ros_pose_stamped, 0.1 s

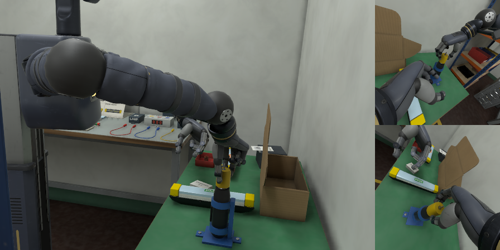R 513 -260 186, 0 0 -100, 53 85 0, 34, tips 14 22 124, 24 71 125, 7 71 125, -10 43 56, -22 42 51. L 424 -115 197, -38 -72 -58, -89 46 0, 24, tips 15 -20 124, 15 -74 126, 6 -43 74, -10 -40 66, -21 -39 59. Base. Camera 373 -1054 516, 5 97 -24, 100 -4 5
right_pose: {position: {x: 0.5129, y: -0.2598, z: 0.1860}, orientation: {x: 0.274, y: 0.962, z: -0.002, w: 0.002}}
right_gripper: {position: 0.0345}
right_thumb: {thumb_x: 0.0144, thumb_y: 0.0218, thumb_z: 0.1243}
right_index: {index_x: 0.0238, index_y: 0.0712, index_z: 0.1251}
right_middle: {middle_x: 0.0068, middle_y: 0.0713, middle_z: 0.1254}
right_ring: {ring_x: -0.0103, ring_y: 0.0431, ring_z: 0.0560}
right_little: {little_x: -0.0220, little_y: 0.0421, little_z: 0.0507}
left_pose: {position: {x: 0.4236, y: -0.1147, z: 0.1966}, orientation: {x: 0.461, y: -0.760, z: 0.238, w: 0.392}}
left_gripper: {position: 0.0242}
left_thumb: {thumb_x: 0.0149, thumb_y: -0.0196, thumb_z: 0.1239}
left_index: {index_x: 0.0148, index_y: -0.0744, index_z: 0.1257}
left_middle: {middle_x: 0.0062, middle_y: -0.0432, middle_z: 0.0741}
left_ring: {ring_x: -0.0099, ring_y: -0.0403, ring_z: 0.0659}
left_little: {little_x: -0.0211, little_y: -0.0388, little_z: 0.0593}
base: {forward: 0.0000, left: 0.0000, turn_left: 0.000}

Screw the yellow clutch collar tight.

right_pose: {position: {x: 0.5128, y: -0.2603, z: 0.1858}, orientation: {x: 0.091, y: 0.996, z: -0.003, w: 0.000}}
right_gripper: {position: 0.0449}
right_thumb: {thumb_x: 0.0144, thumb_y: 0.0160, thumb_z: 0.1243}
right_index: {index_x: 0.0238, index_y: 0.0767, index_z: 0.1251}
right_middle: {middle_x: 0.0068, middle_y: 0.0767, middle_z: 0.1254}
right_ring: {ring_x: -0.0103, ring_y: 0.0411, ring_z: 0.0584}
right_little: {little_x: -0.0221, little_y: 0.0406, little_z: 0.0532}
left_pose: {position: {x: 0.4237, y: -0.1146, z: 0.1966}, orientation: {x: 0.461, y: -0.760, z: 0.237, w: 0.392}}
left_gripper: {position: 0.0245}
left_thumb: {thumb_x: 0.0150, thumb_y: -0.0197, thumb_z: 0.1239}
left_index: {index_x: 0.0147, index_y: -0.0740, index_z: 0.1256}
left_middle: {middle_x: 0.0060, middle_y: -0.0434, middle_z: 0.0747}
left_ring: {ring_x: -0.0099, ring_y: -0.0401, ring_z: 0.0662}
left_little: {little_x: -0.0208, little_y: -0.0388, little_z: 0.0593}
base: {forward: 0.0001, left: 0.0000, turn_left: 0.000}
